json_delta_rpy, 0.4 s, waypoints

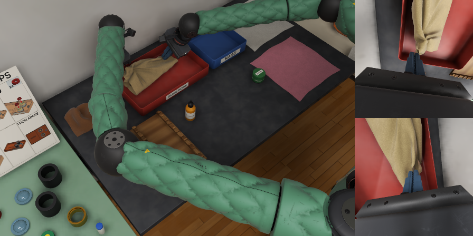R 977 53 46, 41 27 -87, 91 0 42, 2. L 988 259 82, 0 0 -100, -100 0 0, 1. Base. Camera 106 683 1091, 46 -37 -81, -62 -78 0

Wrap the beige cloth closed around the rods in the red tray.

{"right": {"position": {"x": 0.2, "y": -0.1, "z": 0.0}, "grip": 0.00}, "left": {"position": {"x": 0.1, "y": 0.1, "z": 0.0}, "grip": 0.03}, "base": {"forward": 0.1, "left": 0.0, "turn_left": 0.0}}
